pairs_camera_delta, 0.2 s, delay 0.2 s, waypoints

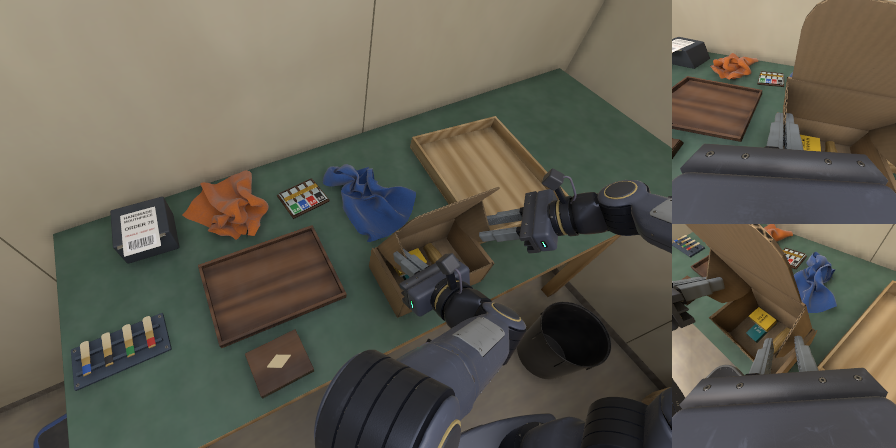R 304 9 757, -70 15 70, 37 -76 54, 30. L 126 63 721, -45 -42 79, 86 -42 27, 2. Base. Camera 778, 1 -58 -82

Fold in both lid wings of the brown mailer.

R: position x=+9 y=+26 z=+11 rotation rx=+0.1 ry=-4.9 rz=-7.0 grip=-1 | L: position x=+8 y=+27 z=+12 rotation rx=+14.5 ry=-6.1 rz=+4.4 grip=-2 | base forward=+0 left=+0 turn_left=+0.0
